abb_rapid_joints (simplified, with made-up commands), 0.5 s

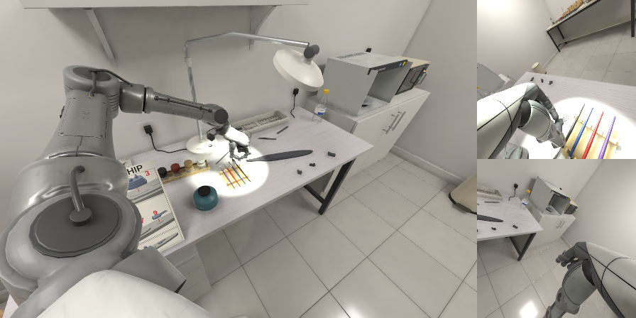R joints 54 68 -25 127 65 -98 58, 603 -302 356, 0 0 -100, 100 0 0, 104, tips 9 -10 133, 25 112 135, 7 113 135, -11 113 131. L joints 71 82 -88 102 116 -33 -36, 620 385 106, 0 0 -100, -57 82 0, 0, tips 18 -40 123, 19 -63 124, 7 -47 74, -11 -44 66. Torso joints 674. Base. Head 34 41. Camera 125 48 630, 62 43 -66, 57 -82 0
T_ROB_R: MoveAbsJ [53.6,67.6,-24.7,127.0,65.4,-98.3,58.2], v10, fine, tool0;
T_ROB_R: g_MoveTo 103.7;
T_ROB_R: Set_thumb [8.8,-10.0,133.1];
T_ROB_R: Set_index [24.9,112.2,134.9];
T_ROB_R: Set_middle [6.5,112.7,135.3];
T_ROB_R: Set_ring [-11.4,113.1,131.3];
T_ROB_L: MoveAbsJ [71.1,81.9,-88.3,102.3,115.5,-33.3,-36.0], v10, fine, tool0;
T_ROB_L: g_MoveTo 0.0;
T_ROB_L: Set_thumb [17.8,-39.6,122.7];
T_ROB_L: Set_index [18.6,-63.0,124.2];
T_ROB_L: Set_middle [7.1,-47.4,74.3];
T_ROB_L: Set_ring [-10.9,-44.4,66.4];
Set_torso [673.7];
Set_base [0.0,0.0,0.0];
Set_head [34.5,41.2];

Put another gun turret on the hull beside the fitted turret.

T_ROB_R: MoveAbsJ [53.7,67.6,-24.6,127.0,65.6,-98.4,58.2], v10, fine, tool0;
T_ROB_L: MoveAbsJ [71.1,79.2,-86.9,100.7,119.7,-36.9,-44.3], v50, fine, tool0;
T_ROB_L: Set_thumb [17.7,-43.0,121.6];
T_ROB_L: Set_index [18.7,-59.7,122.8];
T_ROB_L: Set_middle [7.0,-47.4,74.9];
T_ROB_L: Set_ring [-10.9,-44.0,66.6];
Set_torso [672.4];
